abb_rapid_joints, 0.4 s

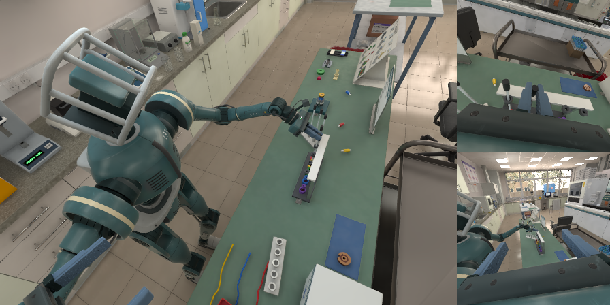R joints -16 83 69 103 -25 76 -40, 306 -333 603, 38 92 -10, 92 -36 15, 110. L joints 25 44 -7 100 -132 55 1, 609 355 227, 85 -18 -49, -21 -98 -1, 10. Torso joints 478. Base. Camera 512 -354 924, -27 60 -75, 95 28 -12
T_ROB_R: MoveAbsJ [-15.5,83.1,68.9,103.4,-24.7,75.7,-39.6], vmax, fine, tool0;
T_ROB_R: g_MoveTo 110.0;
T_ROB_L: MoveAbsJ [24.6,43.9,-7.0,99.7,-132.2,55.5,0.9], vmax, fine, tool0;
T_ROB_L: g_MoveTo 10.1;
Set_torso [477.6];
Set_base [0.0,0.0,0.0];

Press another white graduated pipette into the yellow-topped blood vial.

T_ROB_R: MoveAbsJ [-15.8,83.9,68.5,103.1,-24.5,75.1,-39.9], vmax, fine, tool0;
T_ROB_L: MoveAbsJ [23.4,43.0,-8.2,97.3,-132.3,54.3,-0.4], vmax, fine, tool0;
T_ROB_L: g_MoveTo 0.3;
Set_torso [476.3];
Set_base [-0.1,-0.1,0.0];
